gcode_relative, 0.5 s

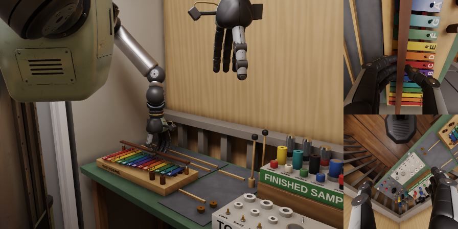R 410 -33 466, 0 0 -100, 0 100 0, 126, tips 0 -75 145, 23 74 147, 0 74 147, -23 74 147. L 231 503 85, 0 0 -100, -72 -69 0, 13, tips 0 16 144, 23 -15 146, 0 -14 146, -23 -14 146. Base. Camera 251 -706 531, 3 97 -24, 100 -4 -3

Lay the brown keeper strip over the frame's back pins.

T2 G91 G1 X0.9 Y-0.3 Z-3.9 A0.0 B0.0 C0.0 S0.2
